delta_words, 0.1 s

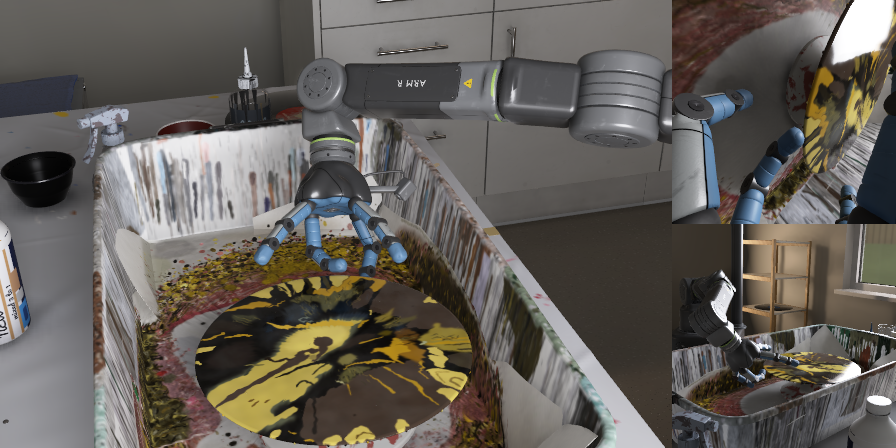R -25 630 989, -2 75 -66, -72 -47 -51, 150, tips 0 -53 146, 114 0 129, 0 114 129, 14 0 124. Camera 710, -2 49 87, 100 3 0

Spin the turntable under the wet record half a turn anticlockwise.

R right 1 up 53 away 1 tipaway 0t500501500i501500499m500501499r500500500
